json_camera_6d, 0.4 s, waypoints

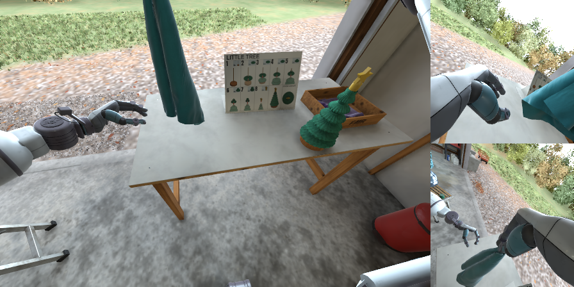R -148 -376 268, -1 63 77, -83 -44 35, 0, tips 20 51 153, 30 61 154, 4 59 154. L -302 -113 611, 91 10 41, 19 77 -60, 40, tips 21 -28 153, 30 -88 154, 6 -88 155. Base. Head -10 50. Camera 564, 0 -64 -77
{"right": {"position": [-0.148, -0.376, 0.268], "rotation": [-0.564, 0.635, -0.527, -0.825, -0.442, 0.351], "gripper": 0.000, "thumb": [0.020, 0.051, 0.153], "index": [0.030, 0.061, 0.154], "middle": [0.004, 0.059, 0.154]}, "left": {"position": [-0.302, -0.113, 0.611], "rotation": [0.380, -0.624, -0.683, 0.187, 0.775, -0.604], "gripper": 0.040, "thumb": [0.021, -0.028, 0.153], "index": [0.030, -0.088, 0.154], "middle": [0.006, -0.088, 0.155]}, "base": [0.000, 0.000, 0.000], "head": [-0.181, 0.881]}

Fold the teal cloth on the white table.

{"right": {"position": [-0.145, -0.386, 0.255], "rotation": [-0.411, 0.703, -0.581, -0.912, -0.323, 0.254], "gripper": 0.000, "thumb": [0.026, 0.087, 0.136], "index": [0.028, 0.038, 0.142], "middle": [0.007, 0.049, 0.147]}, "left": {"position": [-0.266, -0.122, 0.650], "rotation": [0.222, -0.649, -0.727, 0.250, 0.759, -0.601], "gripper": 0.040, "thumb": [0.021, -0.027, 0.153], "index": [0.030, -0.088, 0.154], "middle": [0.006, -0.088, 0.155]}, "base": [0.000, 0.000, 0.000], "head": [-0.180, 0.881]}
